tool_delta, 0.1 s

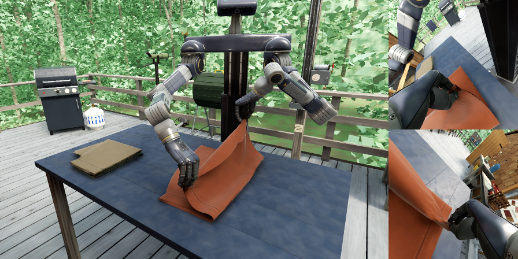R -33 405 651, -6 99 -10, 82 -1 -58, 0, tips 14 46 122, 22 57 126, 3 55 125, -13 49 122, -28 51 109. L 218 307 980, 0 100 0, 81 -1 -58, 0, tips 19 -49 121, 18 -63 127, 4 -51 124, -13 -50 122, -27 -52 109. Base. Camera 1302, -1 33 94, 100 2 0

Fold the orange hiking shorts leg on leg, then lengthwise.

R499501501500500500500t503510496i498488496m501495497r500500500l500500500 L500501500t501475485i502527489m500506496r500500500l500499500 B488467499
